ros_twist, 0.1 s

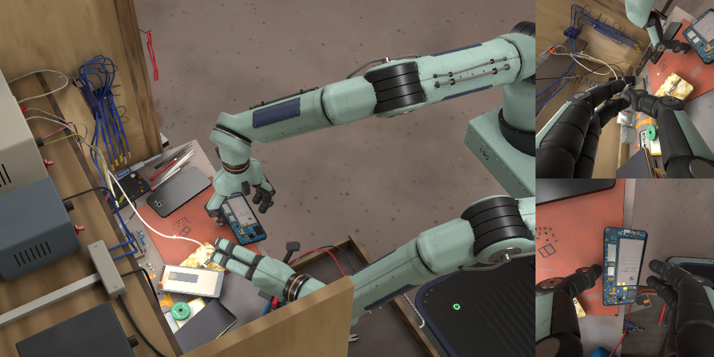R 707 -380 27, 0 0 -100, -100 0 0, 76, tips 0 -49 177, 15 49 178, -15 50 178. L 821 -227 150, 46 -88 -15, -46 -8 -89, 0, tips 0 8 174, 15 -7 177, -15 0 175. Camera 1133 664 1650, -26 -54 -80, -88 47 -3

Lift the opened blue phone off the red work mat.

right_twist: {linear: {x: 0.000, y: 0.000, z: 0.000}, angular: {x: 0.00, y: 0.00, z: 0.00}}
right_gripper: {position: 0.078}
right_thumb: {thumb_x: 0.000, thumb_y: -0.011, thumb_z: 0.000}
right_index: {index_x: 0.000, index_y: 0.000, index_z: 0.000}
right_middle: {middle_x: 0.000, middle_y: 0.000, middle_z: 0.000}
left_twist: {linear: {x: 0.000, y: 0.000, z: 0.000}, angular: {x: 0.00, y: 0.00, z: 0.00}}
left_gripper: {position: 0.000}
left_thumb: {thumb_x: 0.000, thumb_y: 0.000, thumb_z: 0.000}
left_index: {index_x: 0.000, index_y: 0.000, index_z: 0.000}
left_middle: {middle_x: 0.000, middle_y: 0.000, middle_z: 0.000}
